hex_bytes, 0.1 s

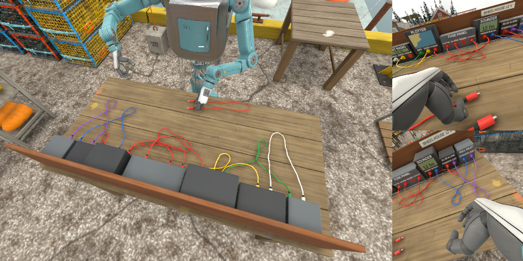R -390 690 816, 80 57 -21, -56 56 -61, 15, tips 17 26 106, 17 68 107, 7 44 74. L -24 827 665, -45 89 2, 3 0 100, 10, tips 17 -29 106, 18 -65 107, 6 -43 74. Base. Camera 1672, -2 86 51, 100 3 0

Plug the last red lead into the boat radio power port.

800800800800800800D9180080080080080080080080080082A802882800800800F387F38988417E776C84F8008018377FF7FC800
